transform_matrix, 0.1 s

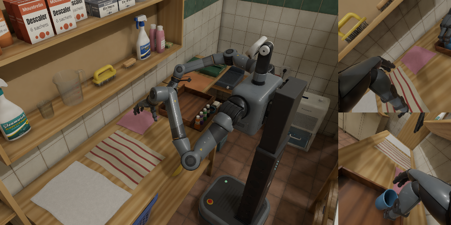R 587 44 943, 0 0 -100, 6 100 0, 77, tips 16 0 123, 28 93 125, 6 93 125, -13 40 67. L 479 378 1083, 0 0 -100, -100 0 0, 96, tips 17 13 122, 29 -106 123, 6 -107 125, -18 -107 121. Base. Camera -316 1133 1969, 50 -60 -62, -77 -64 0
right matrix: -0.998 0.059 0.004 0.587 0.059 0.998 -0.005 0.044 -0.004 -0.005 -1.000 0.943; gripper: 0.077; thumb: 0.016 0.000 0.123; index: 0.028 0.093 0.125; middle: 0.006 0.093 0.125; ring: -0.013 0.040 0.067
left matrix: 0.000 -1.000 -0.001 0.479 -1.000 0.000 0.001 0.378 -0.001 0.001 -1.000 1.083; gripper: 0.096; thumb: 0.017 0.013 0.122; index: 0.029 -0.106 0.123; middle: 0.006 -0.107 0.125; ring: -0.018 -0.107 0.121
base: 0.000 0.000 0.000

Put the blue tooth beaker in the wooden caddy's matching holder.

right matrix: -0.998 0.067 0.002 0.594 0.067 0.998 -0.001 0.053 -0.002 -0.001 -1.000 0.943; index: 0.028 0.094 0.125; middle: 0.006 0.094 0.125
left matrix: 0.000 -1.000 0.000 0.479 -1.000 0.000 0.000 0.378 0.000 0.000 -1.000 1.084
